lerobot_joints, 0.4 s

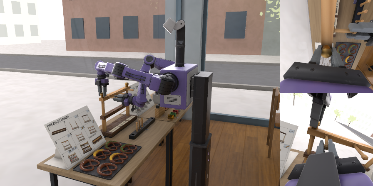R joints 109 -5 41 109 -26 120 -108, 542 7 294, 100 1 1, 1 -87 50, 17. L joints 107 9 69 55 82 103 -89, 620 65 330, 0 0 -100, -99 14 0, 33. Torso joints 826. Base. Camera -392 1601 792, 40 -88 -24, -91 -41 -1
{"right_j1.pos": 109.3, "right_j2.pos": -4.7, "right_j3.pos": 41.4, "right_j4.pos": 109.3, "right_j5.pos": -25.7, "right_j6.pos": 120.0, "right_j7.pos": -107.9, "right_grip.pos": 18, "left_j1.pos": 106.7, "left_j2.pos": 9.2, "left_j3.pos": 68.7, "left_j4.pos": 54.5, "left_j5.pos": 81.9, "left_j6.pos": 102.7, "left_j7.pos": -89.0, "left_grip.pos": 35, "t1.pos": 825.9, "forward.pos": 0.0, "left.pos": 0.0, "turn_left.pos": 0.0}

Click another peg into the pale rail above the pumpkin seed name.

{"right_j1.pos": 110.0, "right_j2.pos": -5.6, "right_j3.pos": 40.9, "right_j4.pos": 110.2, "right_j5.pos": -26.0, "right_j6.pos": 121.7, "right_j7.pos": -108.0, "right_grip.pos": 0, "left_j1.pos": 107.0, "left_j2.pos": 10.0, "left_j3.pos": 69.0, "left_j4.pos": 56.4, "left_j5.pos": 81.9, "left_j6.pos": 102.4, "left_j7.pos": -87.9, "left_grip.pos": 0, "t1.pos": 826.2, "forward.pos": 0.1, "left.pos": 0.0, "turn_left.pos": 0.0}
